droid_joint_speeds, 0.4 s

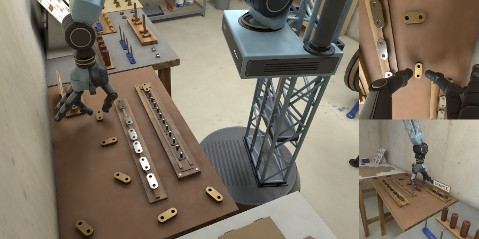R joints -17 40 2 112 -2 27 6, 645 193 49, 2 1 -100, 97 24 2, 30, tips 0 -28 176, 30 124 157, 0 25 178, -30 122 160. Torso joints 536. Camera 404 949 672, -4 -74 -67, -100 6 -1

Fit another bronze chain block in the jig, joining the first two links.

[0.00, 0.10, -0.01, -0.01, 0.00, -0.09, 0.00, 0.81, 0.000, 0.000, 0.000, 0.000, 0.000, 0.000, 0.000, 0.000, 0.000, 0.000, 0.002, -0.001, 0.000]
